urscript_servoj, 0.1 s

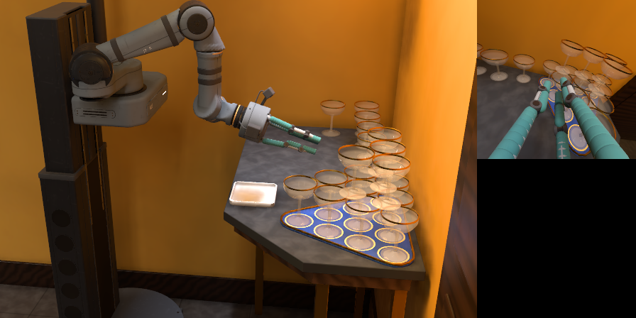R joints 94 -114 61 119 47 -88 146, 619 -62 172, 96 -3 -28, 23 -51 83, 25. Torso joints 821. Base. Camera 672 -1604 801, -15 90 -40, 99 17 1
servoj([1.6406, -1.9841, 1.0601, 2.0799, 0.8180, -1.5277, 2.5440])
rq_move(205)
set_torso([0.821])
set_base([0.000, 0.000, 0.0000])

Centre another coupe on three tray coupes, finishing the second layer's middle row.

servoj([1.5981, -2.0651, 1.0903, 2.0511, 0.8766, -1.5368, 2.5428])
set_base([0.000, 0.000, 0.0002])
